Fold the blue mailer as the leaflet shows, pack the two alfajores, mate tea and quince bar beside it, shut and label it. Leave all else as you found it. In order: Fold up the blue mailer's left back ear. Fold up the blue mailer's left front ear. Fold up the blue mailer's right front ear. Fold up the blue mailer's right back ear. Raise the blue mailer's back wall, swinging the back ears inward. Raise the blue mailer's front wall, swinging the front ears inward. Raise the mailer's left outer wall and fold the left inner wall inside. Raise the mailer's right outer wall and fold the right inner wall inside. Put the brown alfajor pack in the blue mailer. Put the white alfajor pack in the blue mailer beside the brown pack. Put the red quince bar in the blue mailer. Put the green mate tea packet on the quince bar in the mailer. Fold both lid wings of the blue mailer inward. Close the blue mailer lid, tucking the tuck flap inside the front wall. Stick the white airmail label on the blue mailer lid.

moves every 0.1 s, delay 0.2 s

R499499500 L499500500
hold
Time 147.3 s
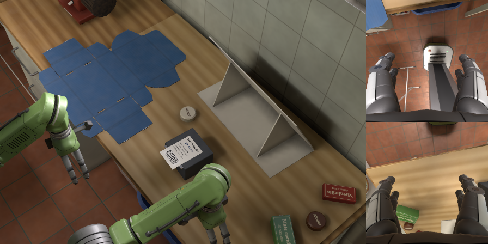C554 R522796376500600500451500587126t518426647i518574647m482574647r482426647e455749342 L420796430500600500549500413126t518574647i518426647m482426647r482574647e354761401

L499499499
L499499499
R499499499
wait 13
R501499498499499499500 L499500503501500500500t500499500i500501500m500501500r500499500
R511498491496495493500t500506500i500494500m500494500r500506500 L498501518508500501500t500494500i500506500m500506500r500494500
R523495483491490486500t500512500i500489500m500489500r500511500 L496501537516501503500t500488500i500512500m500512500r500488500
R539489475485484478500t500511500i500489500m500489500r500511500 L496496560526502505500t500489500i500512500m500512500r500488500
R552481470479479472500t500509499i500489499m500489499r500510499 L498490578533502507500t500491500i500511500m500511500r500489500
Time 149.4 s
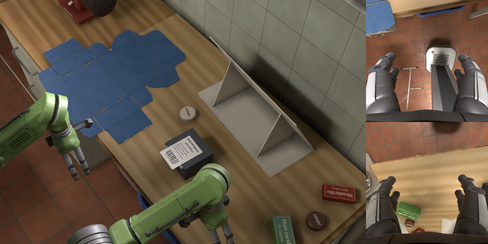C554 R526796374507600496447507584125t518430647i518570647m482570647r482430647e454749341 L420797436498600508549508413124t518570647i518430647m482430647r482570647e355762401

R558468472474475468500t500506500i500489500m500489500r500511500 L500479587538503508500t500494500i500511500m500511500r500489500
R558455477470474467500t500505500i500489500m500489500r500511500 L503467587541504509500t500495500i500511500m500511500r500489500
R552444484468474467500t500505500i500488500m500488500r500512500 L508455582542506509500t500495500i500511500m500511500r500489500
R545436493467475468500t500507500i500496500m500496500r500504500 L513446574542507509500t500493499i500511497m500511497r500489497
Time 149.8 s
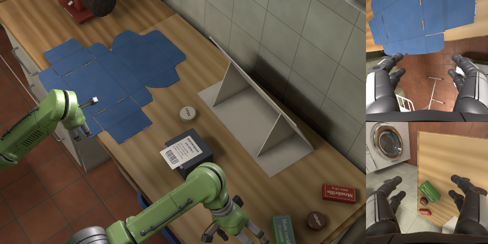C554 R549785362550583475436554555098t518442647i518556647m482556647r482444647e453752342 L419790470490584553542552426097t518558647i518445647m482445647r482555647e361766404

R536430504466476468500t500508500i500496500m500496500r500504500 L519438564541509509500t500492500i500511493m500511493r500489493
R527427513464477469500t500508500i500497500m500497500r500503500e491507499 L526433554540511510500t500491500i500512488m500512488r500488488
R516425524463477469500t500505500i500485499m500485499r500515499 L534430544539513510500t500491498i500511487m500511487r500489487
R506427533462478470500t500498500i500499500m500499500r500501500 L541431534537515510500t500491493i500504493m500504493r500496493
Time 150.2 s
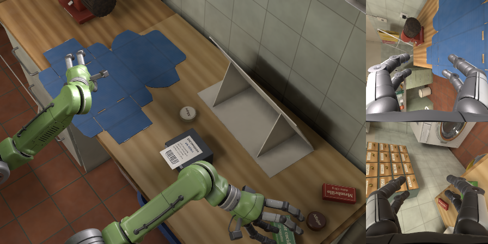C554 R569757360588537471460592498082t518450647i518548647m482548647r482452647e450756342 L426766502489540591526590464074t518549647i518460642m482460642r482540642e370771409

R495431542462479470500t500501500i500502500m500502500r500499500 L548434522535518511500t500491490i500503495m500503495r500497495
R486437550461480470500 L554438513534520512500t500490488
R475444557460480470500 L561446503532523513500t500490494i500504498m500504498r500496498
R466454560461481470500 L565454494530524515500t500489500i500515494m500515494r500485494
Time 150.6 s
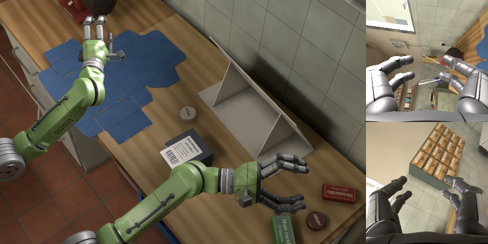C554 R570722380598480499515576436076t518453647i518545647m482545647r482456647e446760341 L448733516512483598506598516051t518535637i518468631m482468631r482532631e380772417

R457465563465480470500 L567465486527526517500t500503502i500500499m500500499r500500499
R449475565468478472500 L568475480524527518500t500502496i500497501m500497501r500503501
R442486562471477472500 L566488475521529517500
R436493558472477471500 L564497470517531517500
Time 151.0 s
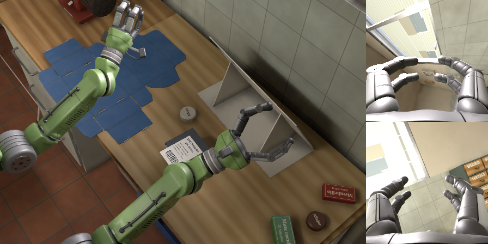C554 R556707404581455537552528420076t518454647i518546647m482546647r482455647e444762341 L474718512545458579497587549040t518530636i518475629m482475629r482525629e386772421

R432508553468479469500e499511500 L558508466514532517500
R430523550464480466500 L550514462513532518500r500501500
R431541542461480466500e501503500 L542526460513531522500e510482516
R434555533460480467500e498501499 L534538461514529527500e505486510
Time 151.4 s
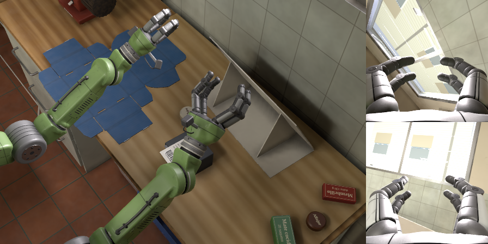C554 R528708430544455578573467440076t518454647i518546647m482546647r482455647e443768341 L502718499581458540503573568045t518531631i518470631m482470631r482530631e392769428

R440569520459480468500 L522553465513527531500
R446578507457479470500 L511564471511526535500
R455584490456479472500 L496571478509524538500
R463586475455479474500 L482576484508521542500
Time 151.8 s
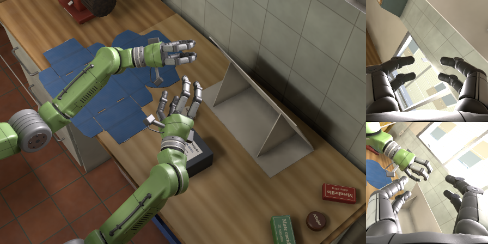C554 R500734443506497600553416495076t518454647i518546647m482546647r482455647e440769340 L515737482600492498506561579045t518531631i518470631m482470631r482531631e395764434

R473583457454478476500 L465577493507518545500
R481577442453478477500 L449573501507515547500
R491567427452479479500 L433566512506511549500
R495555423452480482500 L427555516507508549500
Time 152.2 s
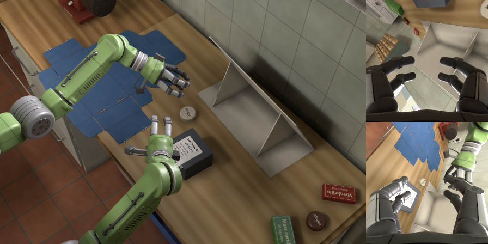C554 R486771430489560579512421561076t518454647i518546647m482546647r482455647e437768339 L505771477582550473495553585045t518531631i518470631m482470631r482531631e398757440

R489534452460484487500 L444536497507505541500
R479517488468488490500 L468520474507502533500
R473508506473490492500 L481513461506501529500
R473506509476491493500 L485510461506501526500
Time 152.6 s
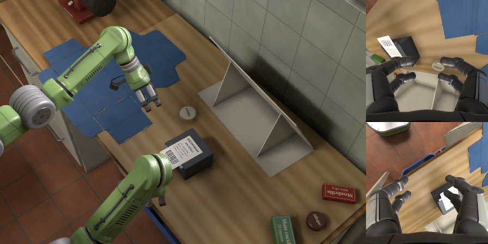C554 R482792405493596528478471593076t518454647i518546647m482546647r482455647e434765339 L479792478536590474475536590045t518531631i518470631m482470631r482531631e400748443

R483504505485494496500 L490506475504501516500
R493501501
L498499497500500502500
R499499499500500500500 L499499498
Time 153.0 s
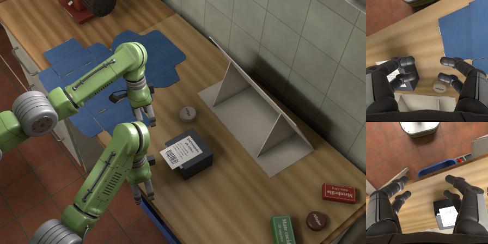C554 R473795407500600500467500594076t518454647i518546647m482546647r482455647e430758348 L473797466508598481468521592045t518531631i518470631m482470631r482531631e405745435

hold
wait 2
R499499498 L499499498
R499498498 L499499497
Re498491497 Le501496500
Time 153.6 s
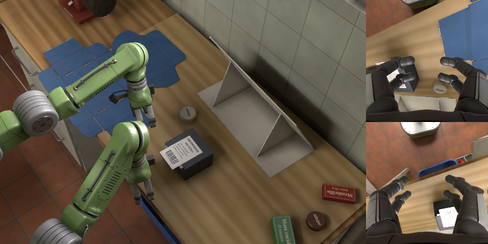C554 R473795407500600500467500594076t518454647i518546647m482546647r482455647e430758348 L473796466507598481467521592045t518531631i518470631m482470631r482531631e405744435

hold
Re499495498
hold
B501502502
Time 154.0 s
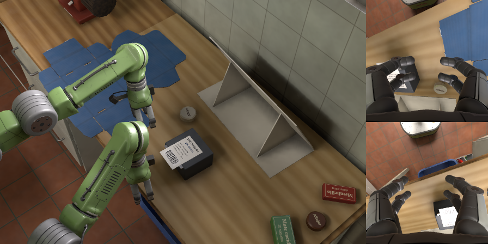C554 R473794407500600500467500594076t518454647i518546647m482546647r482455647e430757348 L473797466507598480467521592045t518531631i518470631m482470631r482531631e405743434

B505510507
B510520514
R499500503 B516531521
B520540528
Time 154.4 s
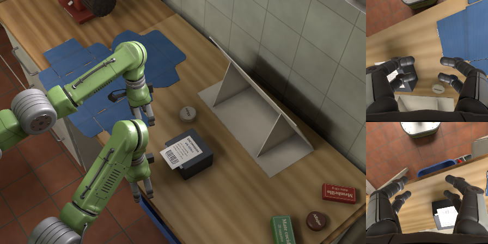C554 R472794410500600501465499594076t518454647i518546647m482546647r482455647e429756350 L471796469507598481466520592045t518531631i518470631m482470631r482531631e404743436

B524548534
B526554538
B528558540
B529560541
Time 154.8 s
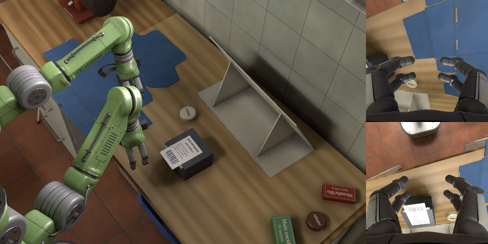C554 R465795440500600500457500590076t518454647i518546647m482546647r482455647e428756373 L459797499509598481458521589045t518531631i518470631m482470631r482531631e396743457

B529559541
B527557540
B525552537
B522546533
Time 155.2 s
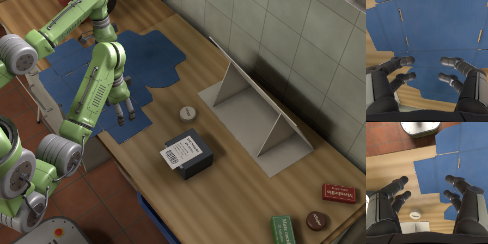C554 R451794480500600500447500585076t518454647i518546647m482546647r482455647e422756408 L438797538511598483448521583045t518531631i518470631m482470631r482531631e380743488

B519538527
B515529521
B510519514
hold
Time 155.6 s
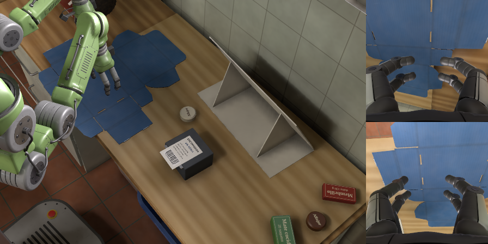C554 R436795509500600499439501579076t518454647i518546647m482546647r482455647e415756436 L418797565513598483440521577045t518531631i518470631m482470631r482531631e365743511

hold
hold
L500498497
hold
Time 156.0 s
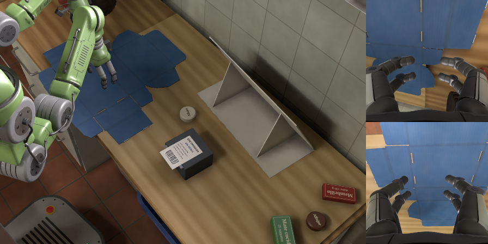C554 R434794513500600500438500578076t518454647i518546647m482546647r482455647e412756442 L415796568513598484439521577045t518531631i518470631m482470631r482531631e361743516

hold
hold
hold
hold
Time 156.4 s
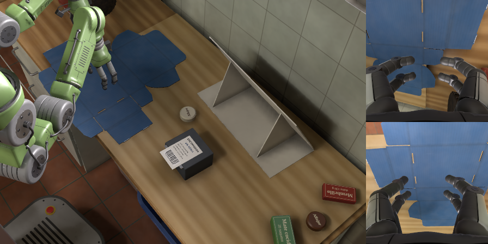C554 R434795513500600500438500578076t518454647i518546647m482546647r482455647e412756443 L415797569513598484439521577045t518531631i518470631m482470631r482531631e361743517

hold
R492520501e497510499 L508511499e501499501
R484542506 L515524502
R483552509500499500500 L518529503
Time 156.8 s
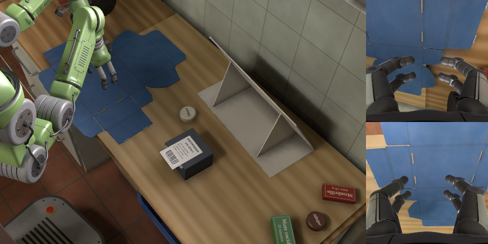C554 R433797513500600500438500578076t518454647i518546647m482546647r482455647e412758443 L416798568513598484439521577045t518531631i518470631m482470631r482531631e361743517

R487548510 L518528503
R492535505 L518529502
R497520500 L516526501501499500500
R499512498 L510515499
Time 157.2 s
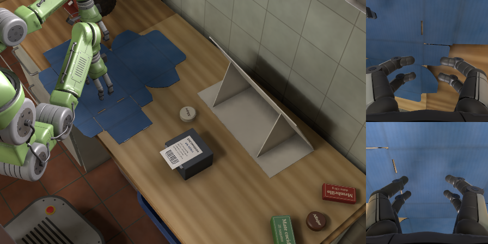C554 R427817517500600499437500578076t518454647i518546647m482546647r482455647e410767443 L424811570512598483439521577045t518531631i518470631m482470631r482531631e367746520

R499510497e500502500 L504505498e503508501
R500510497
R501510497
R506510496
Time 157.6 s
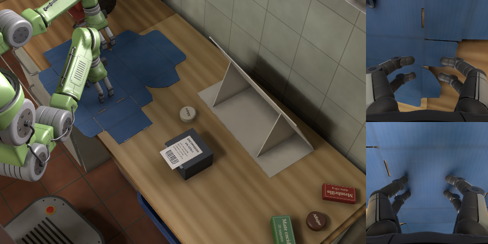C554 R427819517500600501437499578076t518454647i518546646m482546647r482455646e410768442 L426815570513598484439520576045t518531631i518470631m482470631r482531631e369749521

R512510494
R516510492i500499501m500499500
R518510491i500497501r500497501
R518510490
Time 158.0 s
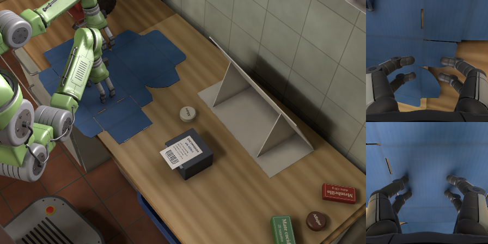C554 R430819517500600501437499578077t519455647i518548646m482547646r482458646e410768442 L426815570513598484438520576045t518531631i518470631m482470631r482531631e369749521

R518510490i500494500m500498500r500493501
R517510490i500492500r500491502
R516510490t500497500r500490502
R511510492i500492501m500498501r500489502
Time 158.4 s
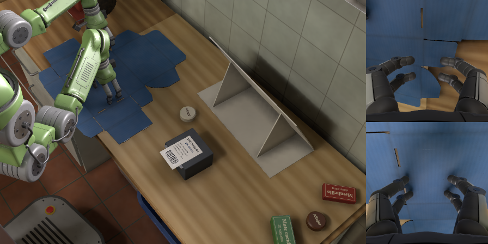C554 R437819515500600501437499578077t519456646i518549646m482546646r482460646e413768442 L426815570513598484438520576045t518531631i518470631m482470631r482531631e369749521

Rr500488502
Ri500492501r500487502
Rt500501500r500487501
hold
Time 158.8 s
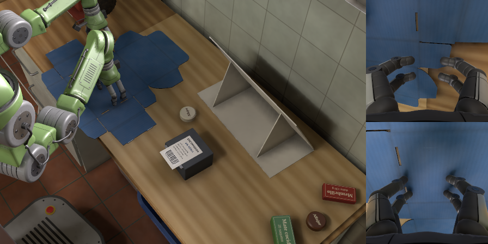C554 R439819514501600501437499578077t519454646i518546647m482545647r482457647e414768442 L426815570513598484439520576045t518531631i518470631m482470631r482531631e369749521

hold
Rr500501500 L500499499
Ri500496501m500501500r500502500
Rr500503500
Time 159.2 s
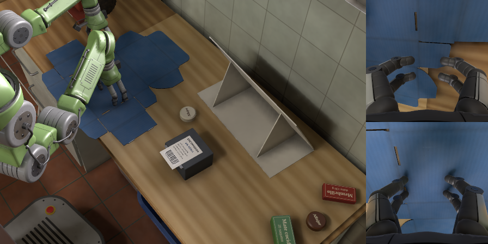C554 R440819514500600502437499578074t519454646i518544647m482544647r482449647e414768441 L426815570513598484439520576045t518531631i518470631m482470631r482531631e369749521

Ri500496501r500504500 L500499500
Ri500496501r500505499
Rr500505499
Rt500499501i500496501m500501500r500505499
hold
Ri500497500r500504500
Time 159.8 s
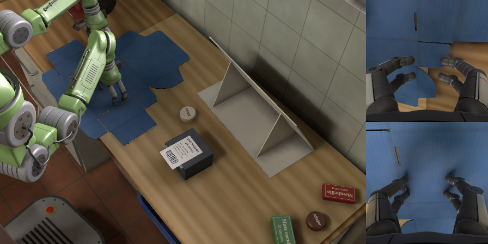C554 R440819514499600501437498578074t519455646i518545647m482545647r482453646e414768441 L426815570513598484439520576045t518531631i518470631m482470631r482531631e369748521

R499510497r500504500
R499510498r500505500
Rm500501500
Rr500506500
hold
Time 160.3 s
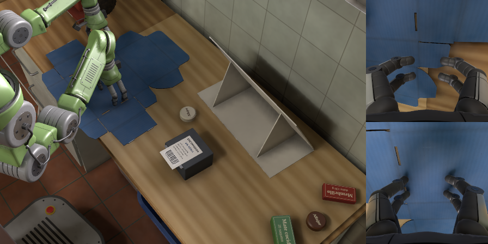C554 R440819514500600501437499578074t519455647i518545646m482545646r482452646e414768442 L426815570513598484439520576045t518531631i518470631m482470631r482531631e369748521

Ri500498501r500507500
L495504500
L486511501500499499500
Rr500508500 L483517502
L488519501
Rt499498500r500509500 L496515499
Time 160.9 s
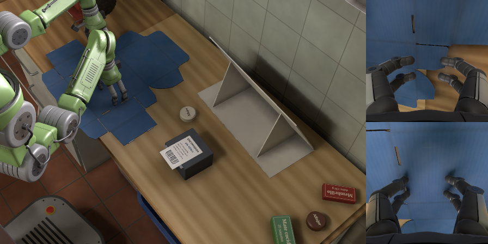C554 R440819514500600501437499578074t519455647i518545646m482545646r482453646e414768442 L423817571513598484438521576045t518531631i518470631m482470631r482531631e367750521

Rm500502500 L502508495
Rt499498501i500499502m500502501 L506503493
Rr500510500 L507503492
L505503493
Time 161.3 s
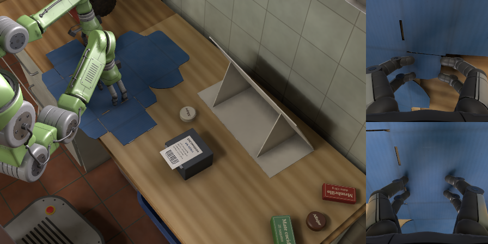C554 R440819514499600501437499578074t518455647i518545646m482545646r482452646e414768442 L421822571514598485438521576046t518531630i518470631m482470631r482531630e365754520

Rt500498500i500499501r500510500 L503502496499500500500
Rm500502500r500510500 Lt500499501
Ri500499501r500511500
hold
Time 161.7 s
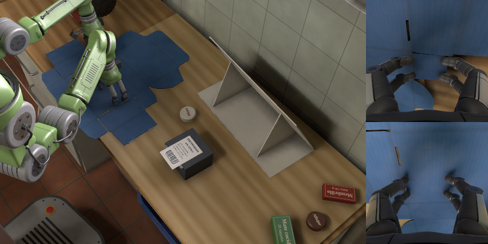C554 R440819514499600501437498578074t518455647i518545647m482545647r482453647e414768442 L423822568513598485438520576046t518531630i518470631m482470631r482531630e366754519

L501503497
Ri500500501r500512500 L503503496
L503503495
hold
Rm500502500 L501503498
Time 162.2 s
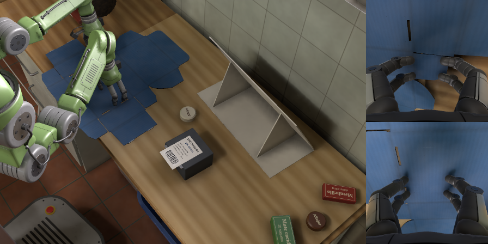C554 R440819514499600501437498578074t518455647i518545647m482545647r482453647e414768442 L423822568513598485438520576045t518531630i518470631m482470631r482531630e366754518

Rt500497500r500512499
Rr500513499 Lr500500501
L501503497
Rt501496500 L503503496
L503503495
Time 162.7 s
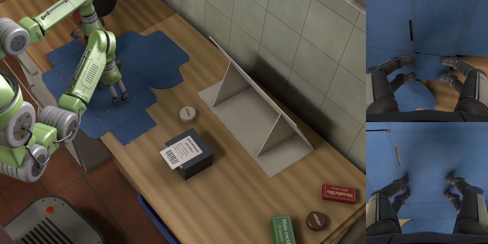C554 R440819514499600501437498578074t518455647i518545647m482546647r482453647e414768442 L423822567513598485438520576045t518531630i518470631m482470631r482531631e366754518

Rr500513499
Lt500500502
Rr500514499
hold
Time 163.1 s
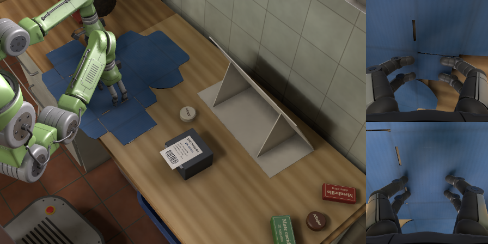C554 R440819514499600501437498578076t519454646i518546647m482546647r482454647e414768442 L424822567513598485438520576045t518531631i518470631m482470631r482531631e366754518

Rt500498500i500499500 L501504498t500500501
Rm500501500 L503504496
L503504495r500499500
Ri500499501 L502504496
hold
Rt499498501m500500501r500515499
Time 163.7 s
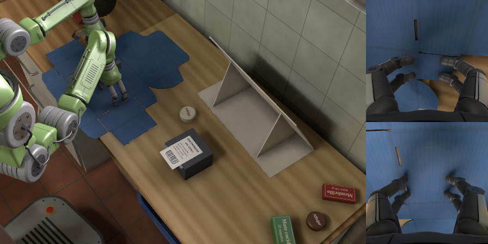C554 R440819514500600501437499578076t519454646i518546646m482546646r482454647e414768442 L425822566513598485438520576045t518531631i518470631m482470631r482531631e367754517

hold
L498501501500500500500
L494496506502500502500
L489494512503501503500
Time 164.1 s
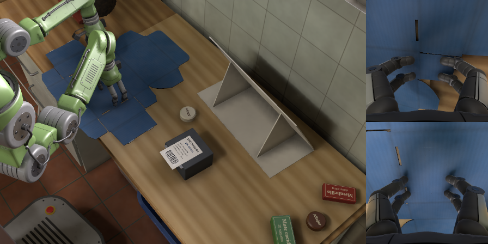C554 R440819514500600501437499578076t519454647i518546646m482546646r482454647e414768442 L425822566513598485438520576045t518531631i518470631m482470631r482530631e367754517

Rt499498500 L488496516504501503500t500501500r500501500
Ri500498501m500499500 L489503514503500503500t500501499
L492510509502500502500t500500499
Rr500515499 L497510503
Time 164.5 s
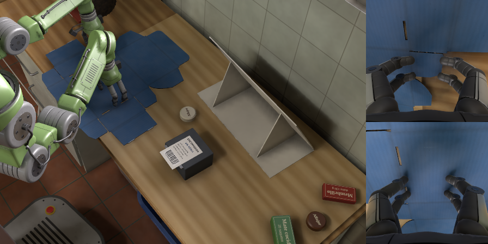C554 R440819514500600501437499578076t518454647i518546646m482547647r482454647e414768442 L421820571509599489438514577045t518531632i518470631m482470631r482531631e366753518

Rm500498501 L503506497
Rt500499501 L506501493
L507500492
L506500494
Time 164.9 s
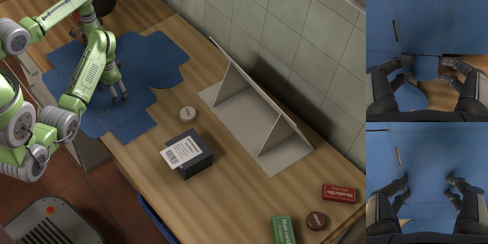C554 R440819514500600501437499578076t518454647i518546647m482546647r482454647e414768442 L420823571508599491438512577046t518531631i518470631m482470631r482532631e366754518

Rt500501500i500497500m500498500r500511499 L504501495r500497499
Rt500506500i500491500m500492500 Lt500496499
Rt500511499i500485499m500485499r500517499 Lt500495499r500495499
Rt500514499i500482498m500483498r500520498 Lt500494499r500494499
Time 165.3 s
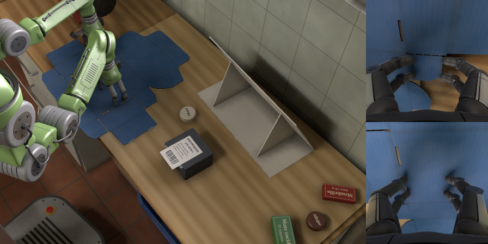C554 R440819514500600501437499578076t518453647i518545646m482545647r482453647e414768442 L421823570508599491438512577049t518535631i518470631m482470631r482535631e366754518

R503510497t500510499i500487499m500487499r500517499 L505501497499500499500t500493499r500493499
R508510497t500506500i500496500m500497500r500512499 L510501496498500498500t500493498r500492498
R512509497t500502500i500503501m500504501r500508500 L514501495497499498500t500492498
R515509497t500500501i500505501m500506501r500506500 L516501495496499498500r500492498
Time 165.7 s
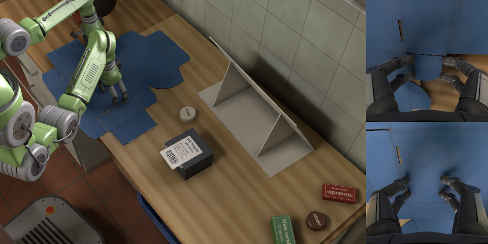C554 R441819514500600500438500578061t519458646i518534645m482534645r482455646e414768442 L421823571509599490438513577049t518534632i518470631m482470631r482534631e367754518

R516509497t500499500i500507501m500508501r500504500 L517501495496500497500t500492498r500492498
R516509496r500503500 L516501495496500497500
R512509496t499498500i500508501m500509501r500502500 L512500495497500498500t500492498
Rt499497501i500508502m500509502 L507500495t500493498r500493499
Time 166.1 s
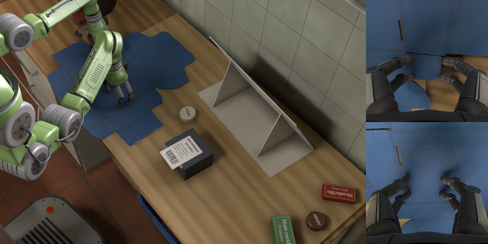C554 R447819513500600500437500578061t519458646i518535645m482535645r482455646e417767443 L427823570512598486438518577046t518532631i518470631m482470631r482532630e370751521

R501509498r500501500
Ri500508502 Lr500494499
Rm500508501
Ri500509501m500509501r500501500 Lt500495497
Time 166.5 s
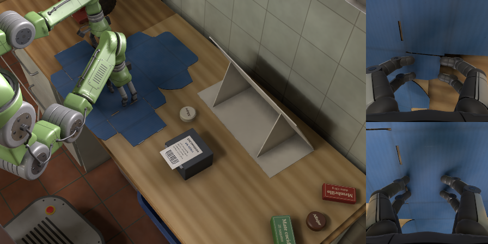C554 R449819513500600500438500578062t519458646i518536645m482536645r482455646e418767443 L429822570513598484439520576045t518530631i518470631m482470631r482530630e371750522

hold
Rt500497500 L504501495r500495499
L505501494t500495498
L505498494
Rr500501500 L505492493r500495500
L506487492t500494499
Rr500501500 L506485491
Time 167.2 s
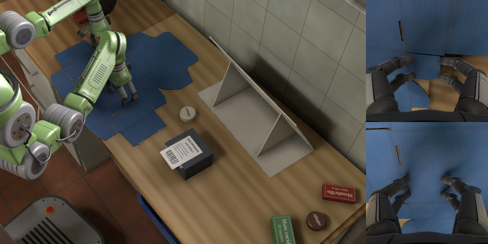C554 R449819513500600501437500578064t519457646i518537645m482538645r482454646e418767443 L429821570513598484439520576046t518531630i518470631m482470631r482531630e371750522

L507486490
L507487489
L503491494
L495497504r500496500
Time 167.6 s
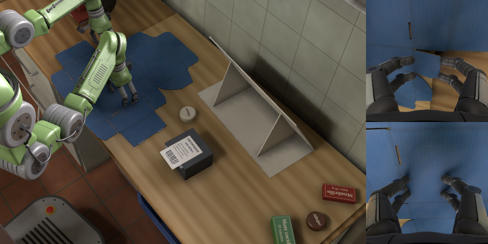C554 R449819513500600501438499578064t519457646i518537645m482538645r482454646e418767443 L430815568513598485439520576046t518531631i518470631m482470631r482531630e371748521

L490506511t500497500
L490513512r500502501
L493520509t500503501r500504501
L497524505t500505501
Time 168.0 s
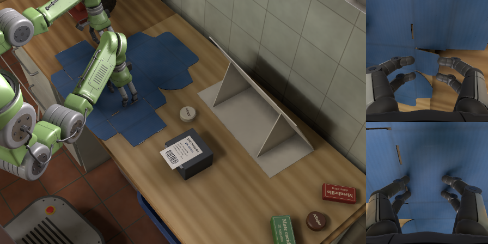C554 R449819512500600501437499578064t519458646i518538645m482539646r482455646e418767443 L429814569513598484439521576040t518526630i518470631m482470631r482526630e371747522

L503519498r500503500
L509509489
L510502487
hold
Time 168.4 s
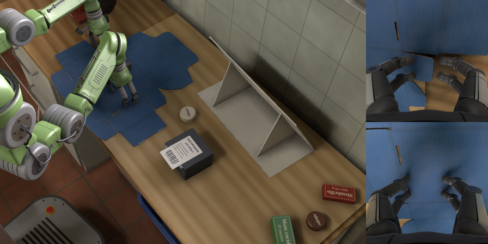C554 R449819513500600501437499578064t519458646i518538645m482539646r482455646e418767443 L428822571513598483439521576044t518530631i518470631m482470631r482530631e371749523

hold
hold
hold
hold
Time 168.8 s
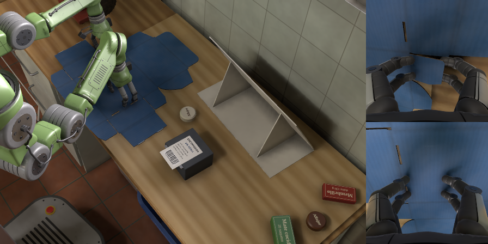C554 R449819513500600501437499578064t519458646i518538645m482539646r482455646e418767443 L430823568513598484439521576045t518531631i518470631m482470631r482531631e371750521

hold
L501501501
hold
L500500500
hold
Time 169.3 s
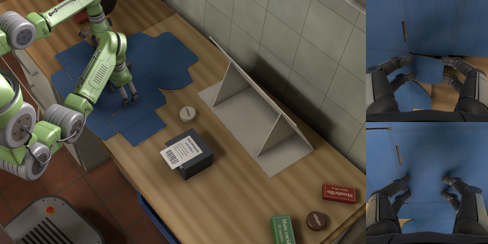C554 R449819513500600501437499578064t519458646i518538645m482539646r482455646e418767443 L430823568513598484439521576045t518531631i518470631m482470631r482531631e372750522

hold
L505496494
L510491489
Rt499500500i500504499m500503500r500503499 L512486486
